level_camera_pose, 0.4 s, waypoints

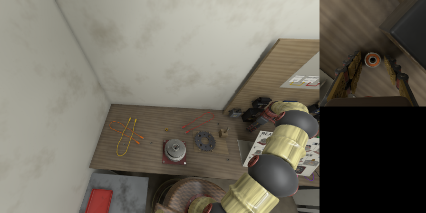R 734 946 449, -1 100 -1, 75 1 66, 50. Base. Camera 973, 0 82 57, 100 0 0
R683737362499600499575501566050 B500500500

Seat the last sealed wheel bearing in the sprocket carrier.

R684737362499600499575501566006
